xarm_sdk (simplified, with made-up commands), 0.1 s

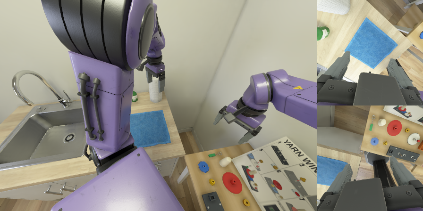R 456 74 364, 0 0 -100, 0 -100 0, 94. L 371 456 403, 0 0 -100, 0 -100 0, 94. Base. Head 53 46. Camera 100 64 735, 42 56 -72, 80 -60 0
right.set_servo_cartesian([455.9, 74.0, 363.8, -179.9, 0.1, 0.0])
right.set_gripper_position(850)
left.set_servo_cartesian([371.3, 456.0, 403.3, -180.0, 0.0, -0.1])
left.set_gripper_position(850)
base.move(0.0, 0.0, 0.0)
head.move(53.1, 45.9)

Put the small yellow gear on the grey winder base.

right.set_servo_cartesian([454.4, 73.9, 364.4, -180.0, -0.1, 0.0])
left.set_servo_cartesian([370.6, 455.5, 403.9, -180.0, -0.1, -0.1])
base.move(0.7, 0.0, -6.5)
